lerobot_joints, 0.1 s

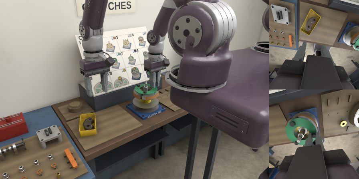R joints -21 44 32 77 0 27 21, 458 -40 130, -1 0 -100, 0 -100 0, 14. L joints 11 29 33 92 -1 27 -9, 439 263 195, 0 1 -100, 0 -100 -1, 52. Torso joints 799. Base. Camera -197 532 532, 74 -51 -44, -57 -82 -1
{"right_j1.pos": -20.6, "right_j2.pos": 43.9, "right_j3.pos": 32.4, "right_j4.pos": 77.2, "right_j5.pos": -0.2, "right_j6.pos": 26.8, "right_j7.pos": 20.8, "right_grip.pos": 15, "left_j1.pos": 10.6, "left_j2.pos": 28.8, "left_j3.pos": 33.2, "left_j4.pos": 91.6, "left_j5.pos": -1.3, "left_j6.pos": 26.6, "left_j7.pos": -9.2, "left_grip.pos": 56, "t1.pos": 799.3, "forward.pos": 0.0, "left.pos": 0.0, "turn_left.pos": 0.0}

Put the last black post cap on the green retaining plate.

{"right_j1.pos": -20.7, "right_j2.pos": 44.2, "right_j3.pos": 32.4, "right_j4.pos": 77.0, "right_j5.pos": -0.3, "right_j6.pos": 26.8, "right_j7.pos": 20.9, "right_grip.pos": 31, "left_j1.pos": 10.6, "left_j2.pos": 28.8, "left_j3.pos": 33.2, "left_j4.pos": 91.5, "left_j5.pos": -1.3, "left_j6.pos": 26.7, "left_j7.pos": -9.2, "left_grip.pos": 56, "t1.pos": 799.1, "forward.pos": 0.1, "left.pos": 0.0, "turn_left.pos": 0.0}
